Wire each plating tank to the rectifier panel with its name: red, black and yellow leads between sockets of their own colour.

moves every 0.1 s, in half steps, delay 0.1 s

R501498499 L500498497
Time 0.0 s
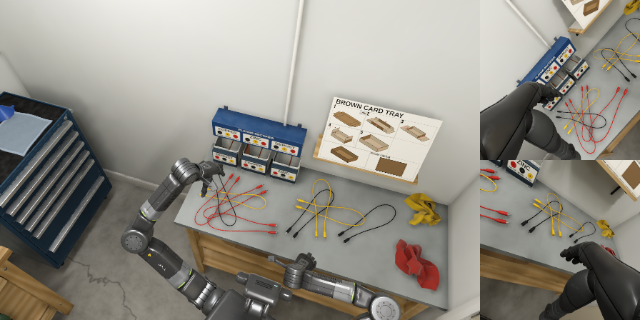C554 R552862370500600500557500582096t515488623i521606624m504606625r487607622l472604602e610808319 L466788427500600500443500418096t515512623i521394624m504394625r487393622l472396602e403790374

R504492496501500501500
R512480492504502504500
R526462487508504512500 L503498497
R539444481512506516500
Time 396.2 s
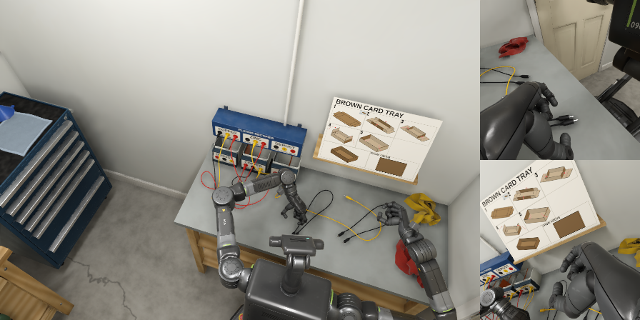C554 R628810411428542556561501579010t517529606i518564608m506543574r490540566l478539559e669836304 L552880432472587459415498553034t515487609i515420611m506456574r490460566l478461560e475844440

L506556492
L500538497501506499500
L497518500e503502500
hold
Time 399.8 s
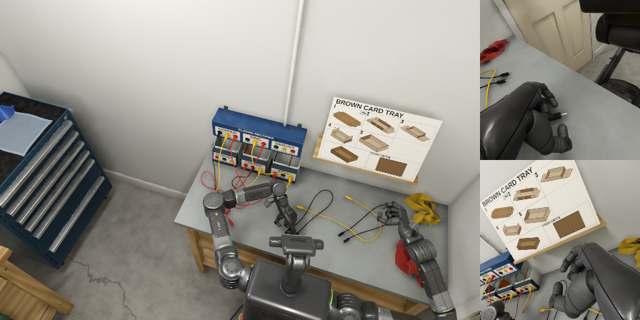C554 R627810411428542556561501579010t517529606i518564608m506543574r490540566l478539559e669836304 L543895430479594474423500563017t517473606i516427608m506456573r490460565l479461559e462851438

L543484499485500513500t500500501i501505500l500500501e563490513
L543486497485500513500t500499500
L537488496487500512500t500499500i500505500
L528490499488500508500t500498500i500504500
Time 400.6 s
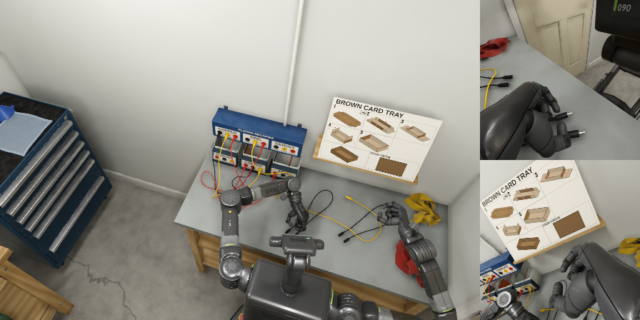C554 R627810411428542556561501579010t517529606i518564608m506543574r490540566l478539559e669836304 L554891430468586461423500563008t517469605i518438606m506456574r490460566l478461559e480850440

Lt500503502i499495503m500500501r500500501
L502502496l500500502
L506508492l500500501
L515518484
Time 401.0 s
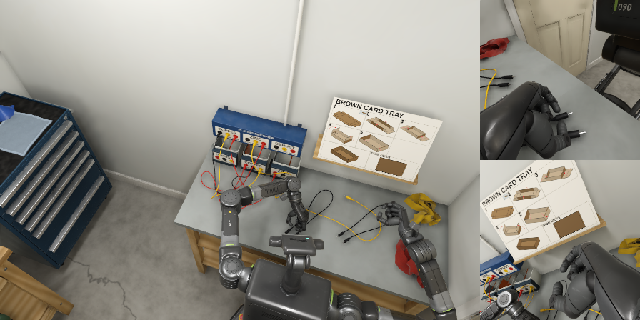C554 R627810411428542556561501579010t517529606i518564608m506543574r490540566l478539559e669836304 L555892429468587461423500563009t517470606i518436608m506456574r490460566l479461559e481850440

L522528477500498500500
L524534476
L518532481
L511528488
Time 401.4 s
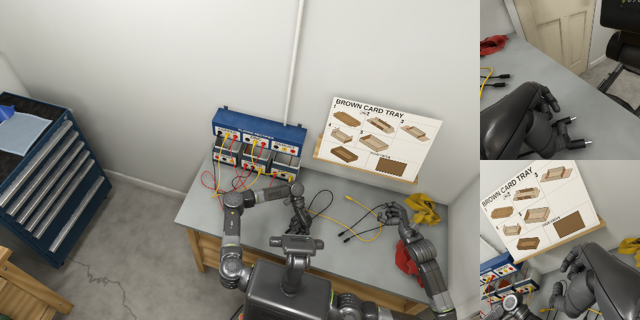C554 R628810411428542556561501579010t517529606i518564608m506543574r490540566l478539559e669836304 L559897425468586461422500563009t517470606i518436608m506456574r490460566l479461560e483853440

L503524495
L497518500e501502499
L493514501
L491512502
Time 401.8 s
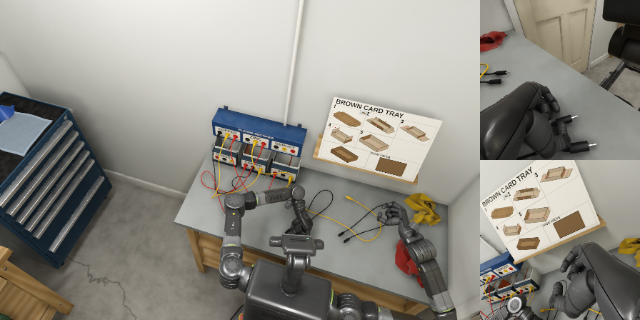C554 R627810411428542556561501579010t517529606i518564608m506543574r490540566l478539559e669836304 L560902425469586461422500563009t517470606i518436608m506456574r490460566l479461560e485855440

L490512504
L491508505
L494506503
hold
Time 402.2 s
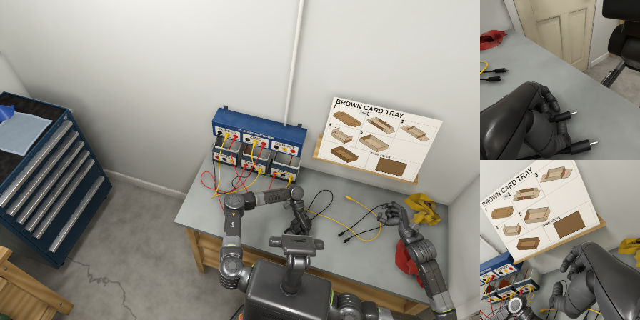C554 R627810411428542556561501579010t517529606i518564608m506543574r490540566l478539559e669836304 L559903425469587461422500563009t518469606i518435608m506456574r490460566l479461560e484856439

Lt499502501
L496504501501500501500
hold
Lt499499501i500503500
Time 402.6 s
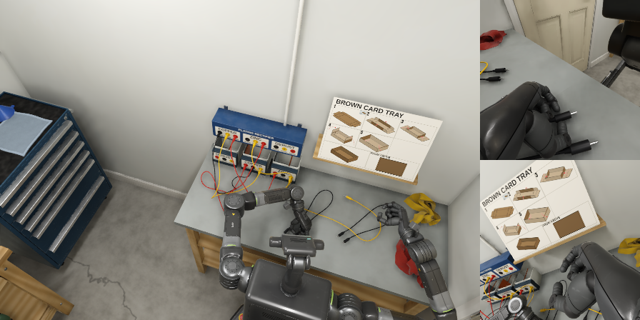C554 R627810411428542556561501579010t517529606i518564608m506543574r490540566l478539559e669836304 L559903425469587461422500563009t518470606i518435608m506456574r490460566l479461560e484856439

Lt499496500i500505500
hold
Li500504500
Li500504501
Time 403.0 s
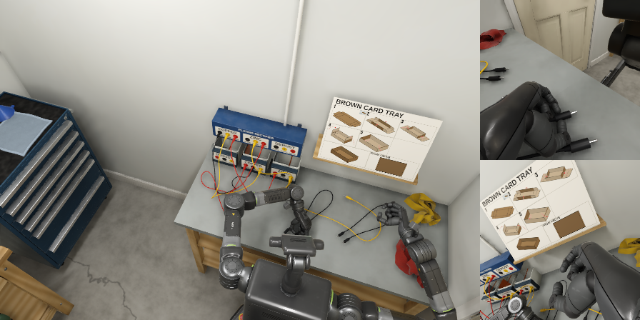C554 R627810411428542556561501579010t517529606i518564608m506543574r490540566l478539559e669836304 L559904426469587461422500563004t518467606i518439607m506456574r490460566l479461560e484856440

Lt499498501i500504501
Lt500502500i500500501
Lt500497498i501503498m500500499r500500499l500500499
Lt500493496i501507496m500500497r500500497l500500497
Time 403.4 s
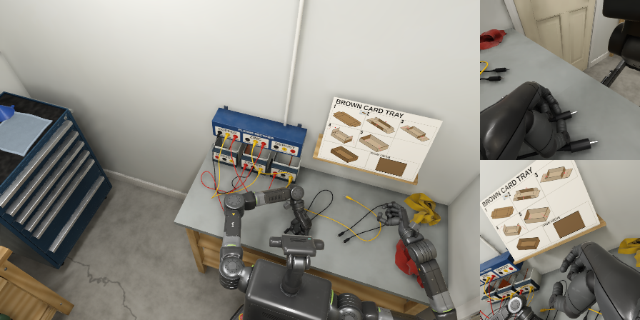C554 R627810411428542556561501579010t517529606i518564608m506543574r490540566l478539559e669836304 L559903426469587461422500563003t518467606i518441608m506456574r490460566l479461560e484856440

Lt501490495i502509495l501500497
L496502498m500500497r500500497
L496494498t501490496i502510496m500500497r500500497l501499497
L496486498m500500497
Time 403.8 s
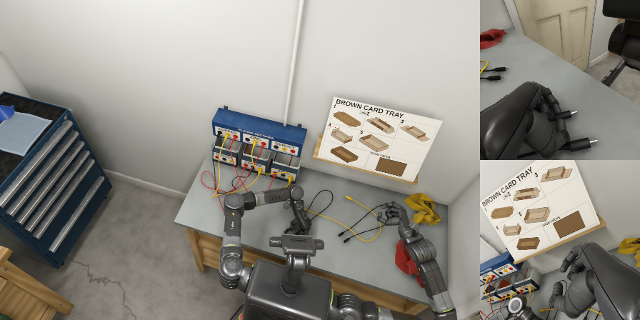C554 R627810411428542556561501579010t517529606i518564608m506543574r490540566l478539559e669836304 L559904426468587461422500563001t519465605i520442606m506456571r490460563l479461557e484856440

L494474500t500492497i500508496m500500497r500500497
L494466500500498500500t500495498i500505498m500500497r500500497l500500498
L496454501499492501500t500497498i500504498m500500497l500500498
L496440501496486504500m500500497r500499497l500500498
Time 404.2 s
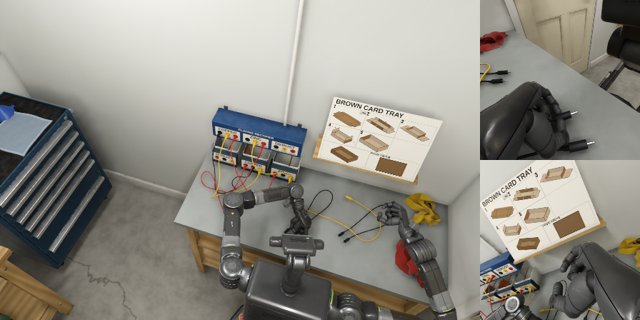C554 R627810411428542556561501579010t517529606i518564608m506543574r490540566l478539559e669836304 L558899426469586461422500562001t518465606i518443608m506456567r490460559l479460554e483854440

L496424501490474507500m500500497l500499498e477464504
L497414500487464509500m500499498
L496406501484458509500
L496406498483458508500m500499499r500499499l500499499
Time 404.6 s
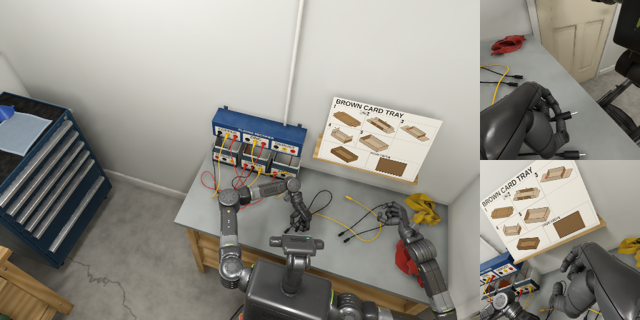C554 R627810411428542556561501579010t517529606i518564608m506543574r490540566l478539559e669836304 L558884426473582450411499546001t518465605i518443608m507456564r490459557l478459551e479848441

L496410498483460505500e456466496
L497418500484464503500
L497436500489472502500r499498499
L497456500491480502500
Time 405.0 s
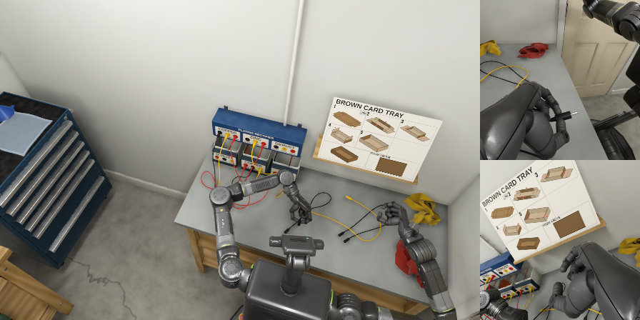C554 R627810411428542556561501579010t517529606i518564608m506543574r490540566l478539559e669836304 L559868425485575436402499522002t518465605i518443608m506455563r490458556l478458551e470842440

L497476500
L496490498497496500500
hold
hold
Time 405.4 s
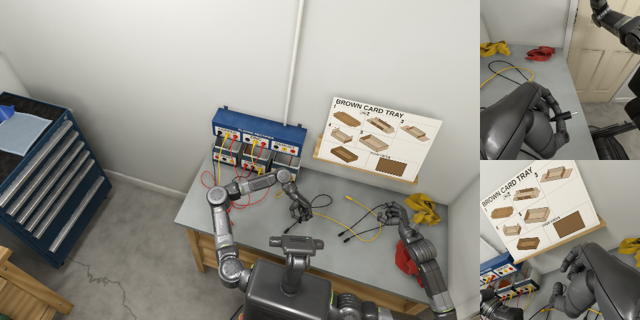C554 R628810411428542556561501579010t517529606i518564608m506543574r490540566l478539559e669836304 L559863425489573433401499515002t518465605i518443608m506455563r490457556l478458551e468840439

hold
B497500495
B488499482
B475497464
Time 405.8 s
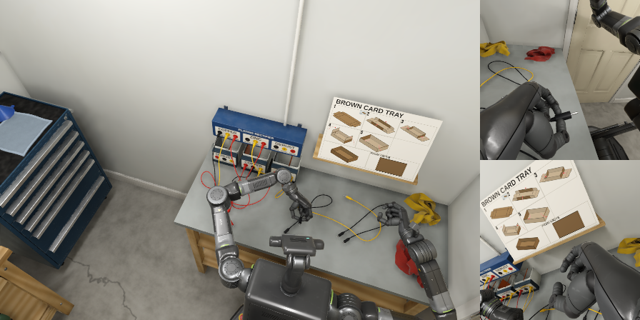C554 R628810410429542556562501578010t517529606i518564608m506543574r490540566l478539559e669836303 L559864425488573432401499516002t518465605i518443608m506455563r490457556l478458551e468840439

B464496449
B459496440
B457497438
B461497443
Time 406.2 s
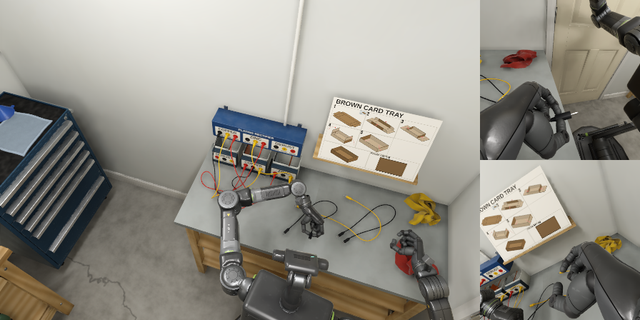C554 R635810378438541567573500568010t517529606i518564608m506543574r490540566l478539559e661837272 L570863403478573436405499531002t518465605i518443608m506455563r490457556l478458551e479840434

L498504510500500500500 B469498455
B482499472
hold
hold
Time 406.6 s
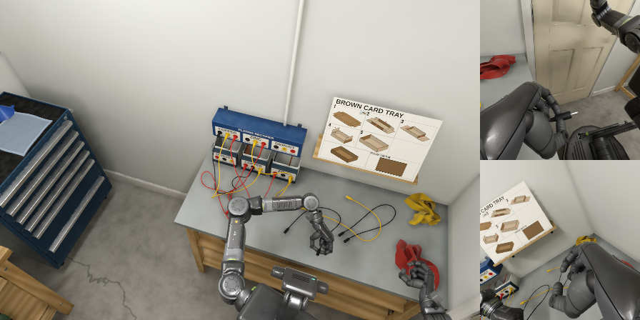C554 R637809355446542573581500559010t517529606i518564608m506543574r490540566l478539559e649836243 L575863388471574439409499542002t518465605i518443608m506455563r490457556l478458551e491840427

hold
hold
L496494493t501496499
hold
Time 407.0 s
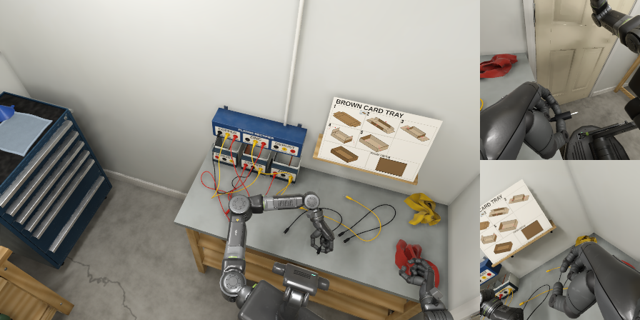C554 R638810357446542573581501559010t517529606i518564608m506543574r490540566l478539559e649836243 L575864390471573438409499542002t518465605i518443608m506455563r490457556l478458551e491840428

hold
hold
hold
hold
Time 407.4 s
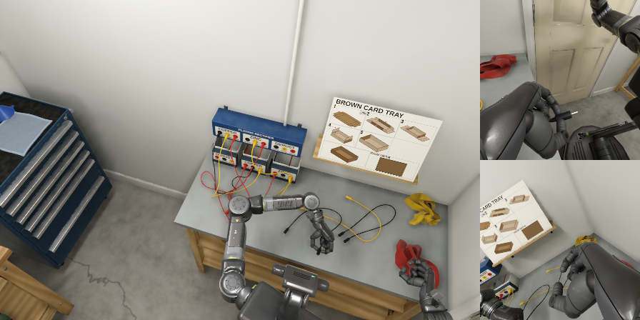C554 R637810357446542573581501559010t517529606i518564608m506543574r490540566l478539559e648836243 L575863389471573439409499542002t518466606i518443608m506455563r490457556l478458551e491840428

hold
L493496504501492499500
L489494512501484499500t501494497i501506496
R496496498 L483492526503472500500
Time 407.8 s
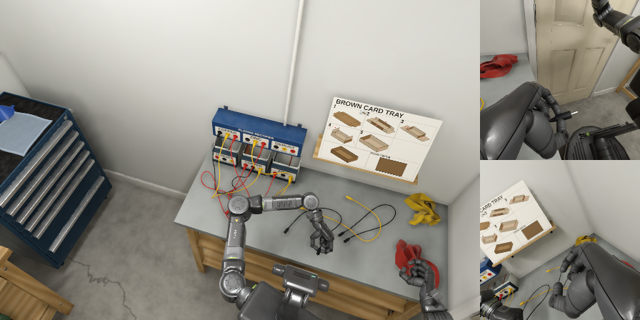C554 R638810357446542573581501559010t517529606i518564608m506543574r490540566l478539559e648836243 L575863390473574438408499539002t518466606i518443608m506455563r490457556l478458551e491840428

L478490536503462500500t501492497i501507496
L475488547503450500500
L472488549503444500500e410480489
L470488554504440502500e405474483
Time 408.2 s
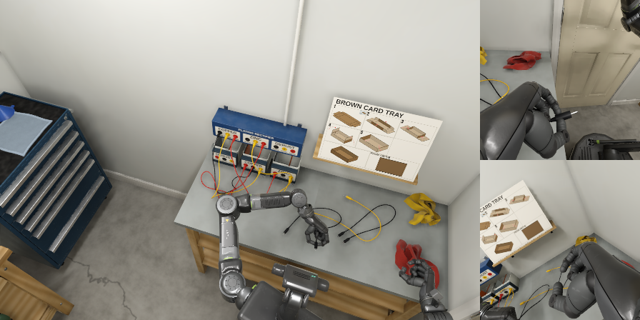C554 R637810357446542573581501559010t517529606i518564608m506543574r490540566l478539559e648836243 L572862397490575434401498513001t518465606i518443607m506455563r490457556l478458551e478838428

L469488552505440503500
L470488554505440503500
L472486552504442502500t501492497i501508496
L472488552504442502500t501493497
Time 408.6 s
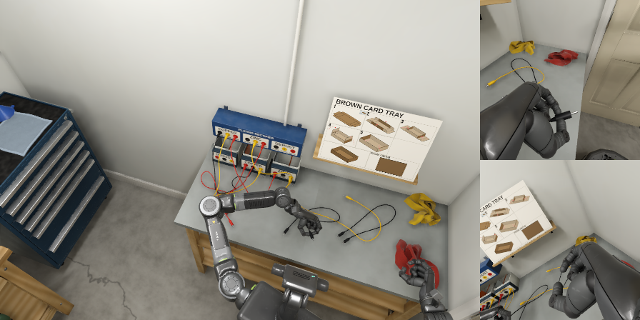C554 R637810356446542573581501559010t517529606i518564608m506543574r490540566l478539559e648836242 L568860407515577438404497473001t518465606i518443607m506455563r490457556l478458551e461834424

L472488552503440503500
L470488551503440503500
L472490549501440504500t501492497e460474477
L473492551503440506500t501493497
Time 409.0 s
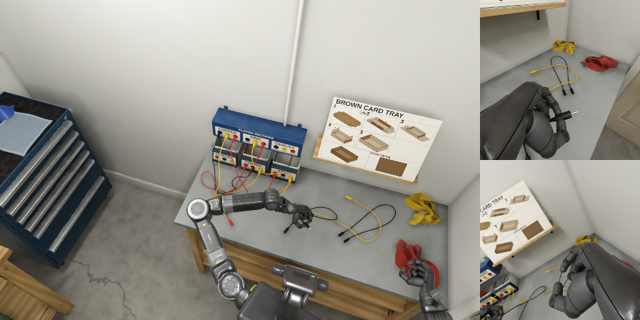C554 R637810357446542573581501559010t517529606i518564608m506543574r490540566l478539559e648836242 L563858418537578450422496437001t518465606i518443607m506455563r490457556l478458551e449830419

L473494551503440506500
L473498551501440504500
L475500550500440506500
L474502552500440506500t502491496i502509495
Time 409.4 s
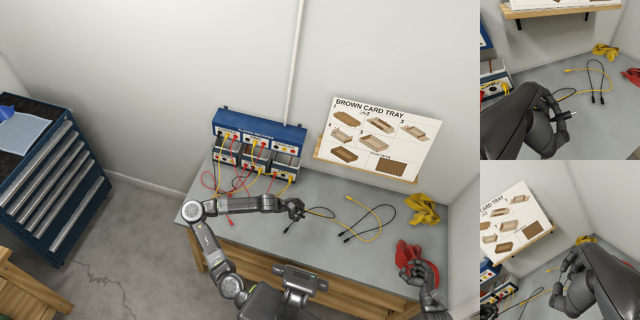C554 R637810356446542573581501559010t517529606i518564608m506543574r490540566l478539559e648836243 L559858429551580468453495412001t518465606i518443607m506455563r490457556l478458551e444827416

L474504552500440506500t502492496i502508495
L474510552500440503500t501493497i501507496e515488505
L475514550498440504500t501492496i501508495e524482508
L475518550498440504500t500493497i501507496
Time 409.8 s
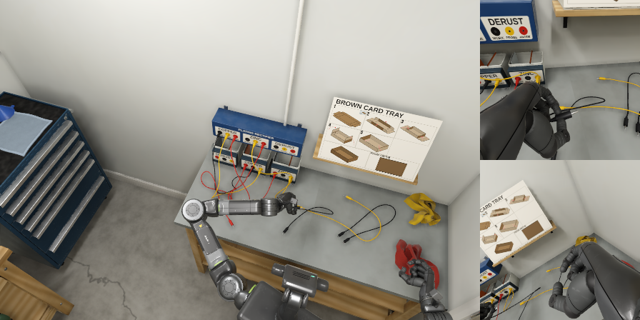C554 R637810356446542573581501559010t517529606i518564608m506543574r490540566l478539559e648836243 L554859440557582490491494401001t519465606i518443607m506455563r490457556l478458551e445825416

L476520551498440504500t501491496i502509495
L476528551498440504500t501489495i502510494
L476530551497440505500t502488494i503512493
L476536551496440504500i502511494
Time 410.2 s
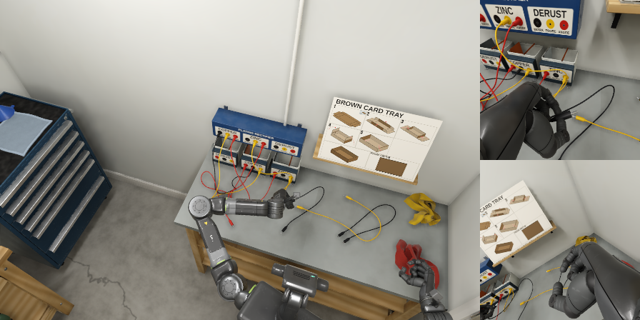C554 R637810356446542573581501559010t517529606i518564608m506543574r490540566l478539559e648836243 L550864451554583511531493405001t518465606i518443607m506455563r490457556l478458551e451823419

L476542551496440504500i503512493e553498520
L476546551497440503500t501489495i502511494e554500519
L474548552497440503500t501493497i502507496e557508519
L477552555496440501500e560516519
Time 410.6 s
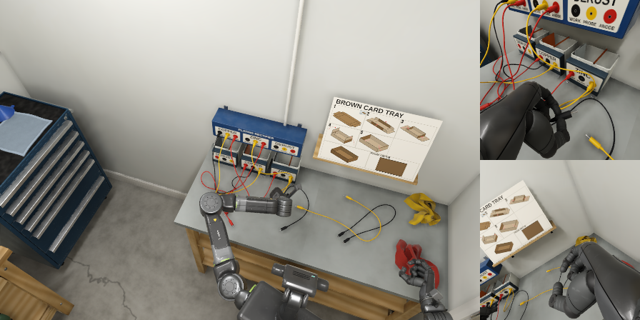C554 R637810357446542573581501559010t517529606i518564608m506543574r490540566l478539559e648836243 L545872462544585529566491425001t519465606i518443607m507455563r490457556l478458551e461823423

L478554560496440501500e564518518
L482554564496442501500
L486552569496448501500
L494546568496458501500
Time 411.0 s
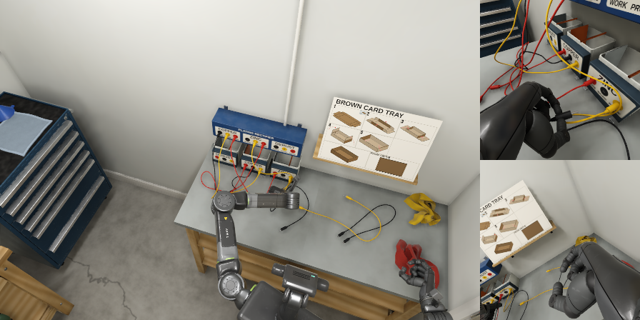C554 R637810357446542573581501559010t517529606i518564608m506543574r490540566l478539559e648836243 L541883474529587541590490457001t519465606i520443608m507455563r490457556l478458551e473827426

L501536567497470500500t501491496i501509495
L508526563500484500500t501489495i501511494
L511518557t501488494i501512493
L512512546t501485492i502514492
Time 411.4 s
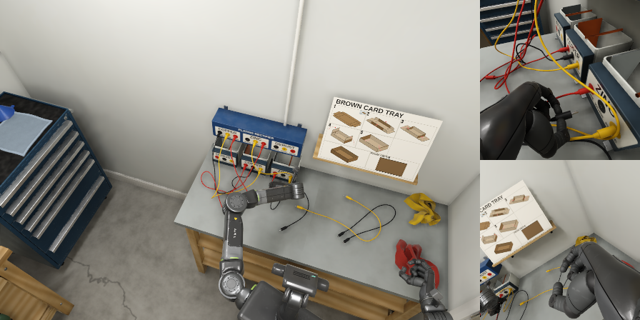C554 R637810357446542573581501559010t517529606i518564608m506543574r490540566l478539559e648836243 L541891488521587544596490474001t519465606i519443608m506455563r490457556l478458551e485832427

L509506535t501484491i503515491
L505502517t501485491i503514491
Lt501489494i502510494m500500499
Lt500492496i501508496
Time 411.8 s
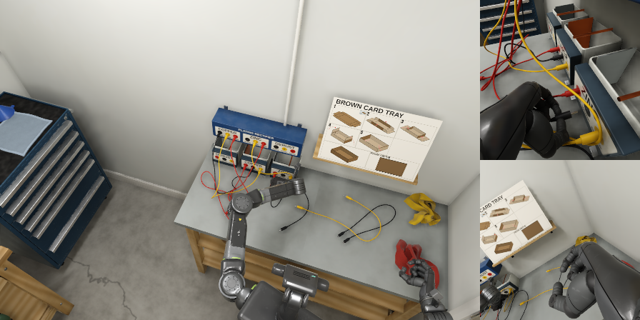C554 R637810357446542573581501559010t517529606i518564608m506543574r490540566l478539559e648836243 L543892493521587544596490474001t518465606i518443608m507455563r490457556l478458551e491835427

hold
hold
L500498506i502508496m500500501e507494499
L502498511499502499500
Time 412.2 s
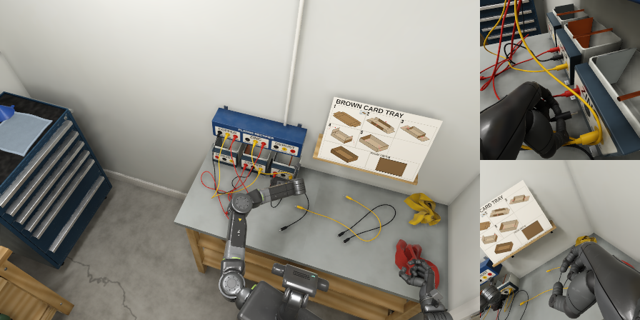C554 R637810357446542573581501559010t517529606i518564608m506543574r490540566l478539559e648836242 L543892493521587544596490474001t518465606i518443608m507455562r490457556l478458551e491835427

L503496516499504499500
L503498516
L502498514500502500500
L501498513
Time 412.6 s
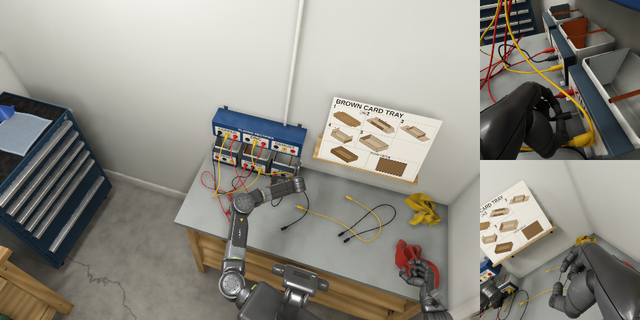C554 R637810357446542573581501559010t517529606i518564608m506543574r490540566l478539559e648836243 L544892496522587543596489472001t517465606i519443608m506455563r490457556l478458551e493834427

L502496511
L502498509
L501498507t501491496i501509495
Lt501489495i501511494
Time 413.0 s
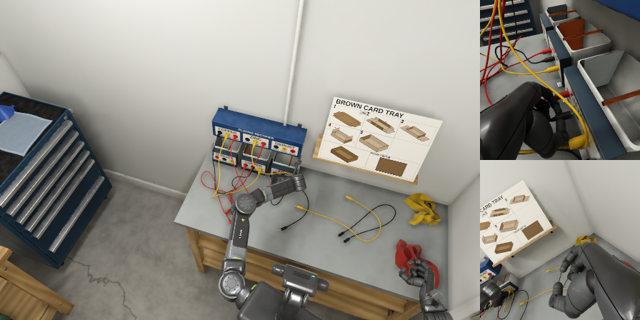C554 R637810356446542573581501559010t517529606i518564608m506543574r490540566l478539559e648836243 L545892498522588543595490472001t517465606i519443608m506455563r490457556l478458551e495835427

Lt502488494i502512493
Lt502486493i502514492
Lt502485491i502515490
Lt502483490i499517488
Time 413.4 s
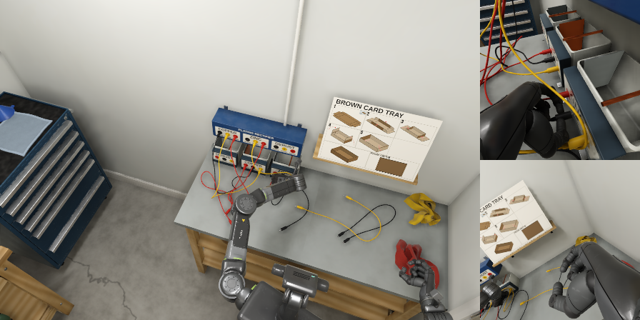C554 R637810356446542573581501559010t517529606i518564608m506543574r490540566l478539559e648836243 L545892499522587543596490472001t517464606i523442609m506455563r490457556l478458551e495835427

hold
Lt503485492i502515490
Lt502490495i502511494m500500499
Lt502492496i502509495
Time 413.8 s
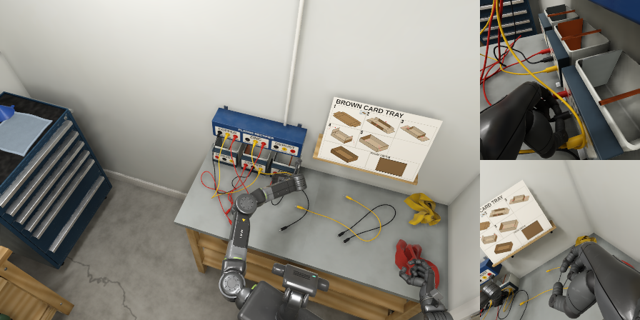C554 R638810357446542573581501559010t517529606i518564608m506543574r490540566l478539559e648836243 L545892499522587543595490472000t516464606i519443609m506455563r490457556l478458551e495835427

Lt502490495i502511494
Lt502489494i502512493
L497498500m500500501
L499498501t502488494
L500496506
